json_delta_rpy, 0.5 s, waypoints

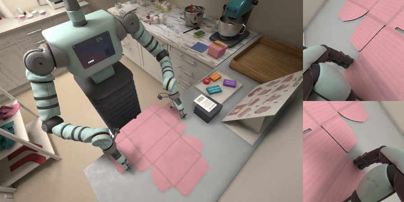R 467 -199 916, -9 -1 -100, 100 4 -9, 81, tips 13 -10 103, 18 90 104, 3 90 105. L 449 220 917, -10 0 -100, -99 -4 10, 81, tips 13 10 103, 18 -90 104, 3 -91 105. Base. Camera 748 -173 1676, -50 35 -79, 64 76 -7

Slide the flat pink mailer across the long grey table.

{"right": {"position": {"x": -43.2, "y": -1.2, "z": -0.5}, "rotation": {"roll": 0.0, "pitch": 0.5, "yaw": -1.8}, "thumb": {"thumb_x": -0.1, "thumb_y": 0.0, "thumb_z": 0.0}, "index": {"index_x": 0.1, "index_y": -0.6, "index_z": 0.2}, "middle": {"middle_x": 0.0, "middle_y": -1.7, "middle_z": 0.4}}, "left": {"position": {"x": -27.1, "y": -0.4, "z": -1.0}, "rotation": {"roll": -0.1, "pitch": 0.6, "yaw": -1.9}, "thumb": {"thumb_x": -0.1, "thumb_y": 0.0, "thumb_z": 0.0}, "index": {"index_x": 0.0, "index_y": 0.5, "index_z": 0.2}, "middle": {"middle_x": 0.0, "middle_y": 3.2, "middle_z": 0.4}}, "base": {"forward": 0.0, "left": 0.1, "turn_left": 0.0}}
